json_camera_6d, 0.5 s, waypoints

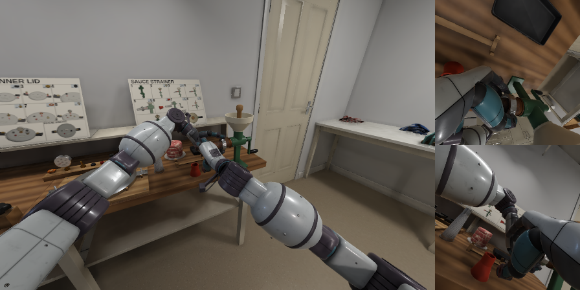R -72 59 656, -34 28 90, -27 -94 19, 76, tips 21 10 153, 30 106 155, 6 106 154. L 19 -4 719, 99 8 -7, 4 -89 -46, 52, tips 22 -20 153, 30 -93 155, 6 -93 154. Base. Head -4 23. Camera 1265, 0 -92 -39
{"right": {"position": [-0.072, 0.059, 0.656], "rotation": [-0.901, 0.174, -0.398, -0.267, -0.945, 0.191], "gripper": 0.076, "thumb": [0.021, 0.010, 0.153], "index": [0.030, 0.106, 0.155], "middle": [0.006, 0.106, 0.154]}, "left": {"position": [0.019, -0.004, 0.719], "rotation": [0.093, -0.450, 0.888, 0.037, -0.890, -0.455], "gripper": 0.052, "thumb": [0.022, -0.020, 0.153], "index": [0.030, -0.093, 0.155], "middle": [0.006, -0.093, 0.154]}, "base": [0.000, 0.000, 0.000], "head": [-0.066, 0.403]}

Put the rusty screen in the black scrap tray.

{"right": {"position": [-0.075, 0.056, 0.639], "rotation": [-0.901, 0.173, -0.398, -0.266, -0.945, 0.191], "gripper": 0.076, "thumb": [0.022, 0.009, 0.153], "index": [0.030, 0.107, 0.154], "middle": [0.006, 0.107, 0.155]}, "left": {"position": [0.008, -0.002, 0.715], "rotation": [0.096, -0.449, 0.889, 0.036, -0.890, -0.454], "gripper": 0.038, "thumb": [0.024, -0.031, 0.152], "index": [0.030, -0.085, 0.154], "middle": [0.007, -0.090, 0.154]}, "base": [0.000, 0.000, 0.000], "head": [-0.065, 0.403]}
